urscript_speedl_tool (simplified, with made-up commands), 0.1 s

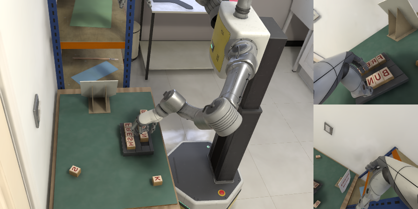R -22 656 1364, 0 100 0, -99 0 -11, 104, tips 9 -10 133, 25 112 135, 7 113 135, -11 113 131. L 59 1138 1085, -1 100 5, 98 0 22, 51, tips 13 -17 134, 26 -84 135, 7 -84 136, -11 -45 67. Base. Camera 1223, 7 66 74, 99 -10 0

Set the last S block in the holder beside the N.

right: speedl(in_tool([0.000, 0.000, 0.000, 0.00, 0.00, 0.00]), a=5)
right: rq_move(0)
right: set_thumb([0.000, 0.000, 0.000])
right: set_index([0.000, 0.000, 0.000])
right: set_middle([0.000, 0.000, 0.000])
right: set_ring([0.000, 0.000, 0.000])
left: speedl(in_tool([-0.092, -0.178, -0.010, 0.00, -0.28, 0.70]), a=5)
left: rq_move(129)
left: set_thumb([0.000, 0.000, 0.000])
left: set_index([0.000, 0.000, 0.000])
left: set_middle([0.000, 0.000, 0.000])
left: set_ring([0.000, 0.009, 0.008])
set_base([0.000, 0.000, 0.00])
